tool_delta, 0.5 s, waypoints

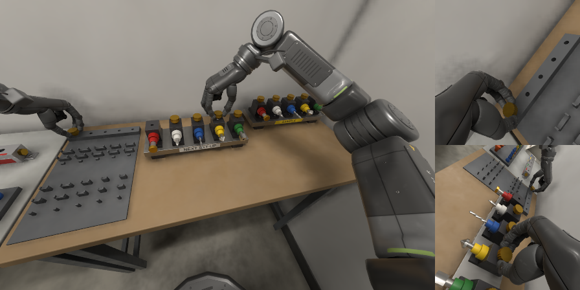R 21 253 378, 0 100 0, -98 0 -21, 18, tips 15 30 124, 24 64 125, 6 63 124, -10 40 62, -21 39 56. L -436 329 349, 0 100 0, -14 0 -99, 17, tips 15 -30 124, 24 -63 125, 5 -63 125, -10 -40 63, -21 -39 56. Base. Head -15 31. Camera 362, 5 72 69, 100 -7 0

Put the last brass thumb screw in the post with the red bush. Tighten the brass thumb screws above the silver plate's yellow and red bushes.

R500500500500500501485t500509497i499495498m500497499r500501495l500501496 L501500481500500500485t502487496i499508498m500506498r500499495l500499496 B500501500
